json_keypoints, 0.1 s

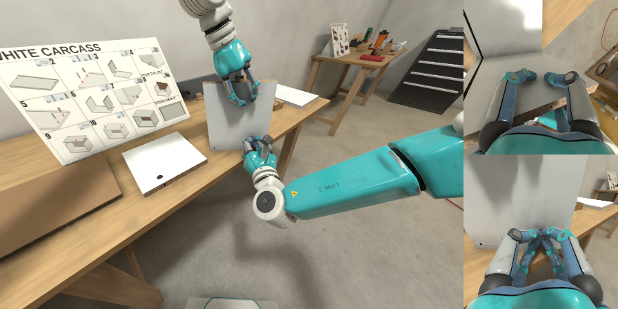R 530 -48 40, 99 14 -1, 10 -71 -70, 10, tips 0 -11 123, 11 0 123, 0 12 123, -12 0 123. L 554 -21 165, 6 -42 -91, 80 -52 30, 18, tips 0 16 122, 18 0 122, 0 -16 122, -15 0 123. Base. Head 2 42. Camera 159 3 324, 74 3 -67, 3 -100 0
{"right": {"points": [411.3, -64.8, 40.9, 528.6, -37.4, 50.6, 531.5, -58.4, 29.7], "thumb": [0.0, -11.2, 122.7], "index": [11.1, 0.0, 123.1], "middle": [0.0, 12.0, 123.3], "ring": [-12.0, 0.0, 123.0]}, "left": {"points": [545.8, 29.0, 274.3, 568.9, -30.9, 171.1, 538.2, -10.7, 159.7], "thumb": [0.0, 16.3, 121.9], "index": [17.9, 0.0, 122.2], "middle": [0.0, -15.5, 122.0], "ring": [-15.4, 0.0, 122.6]}, "base": [0.0, 0.0, 0.000], "head": [0.034, 0.733]}

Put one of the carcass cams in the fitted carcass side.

{"right": {"points": [413.9, -65.8, 40.5, 531.8, -41.8, 46.8, 533.7, -55.9, 32.7], "thumb": [0.0, -5.6, 120.1], "index": [3.1, -2.0, 119.1], "middle": [-2.0, 4.1, 119.1], "ring": [-3.2, -2.0, 118.9]}, "left": {"points": [545.3, 29.0, 266.0, 562.7, -26.8, 160.6, 543.9, -14.5, 153.6], "thumb": [1.0, -18.7, 92.9], "index": [-28.1, 0.0, 69.2], "middle": [2.0, 28.5, 70.0], "ring": [28.6, 0.0, 66.6]}, "base": [0.1, 0.0, 0.000]}
